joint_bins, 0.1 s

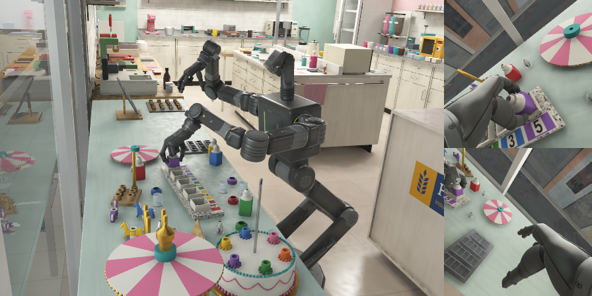R joints 99 73 -33 118 -88 115 -140, 353 -359 273, 0 0 -100, 100 0 0, 96, tips 15 -12 123, 23 106 124, 6 106 125, -10 40 66, -21 39 60. L joints 96 17 -79 91 55 -87 68, 571 -1 69, 0 1 -100, -100 6 0, 44, tips 15 -18 124, 24 -76 126, 6 -76 125, -10 -43 56, -22 -42 51. Torso joints 216. Base. Camera 1100 1535 724, -41 -84 -35, -90 42 5

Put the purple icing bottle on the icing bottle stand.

128 128 128 128 128 128 128 255 128 128 128 128 128 128 128 128 128 128 128 128 128 128 128 134 127 133 125 133 122 125 145 128 130 128 128 126 128 128 126 128 128 129 129 128 129 129 128 128 128 128
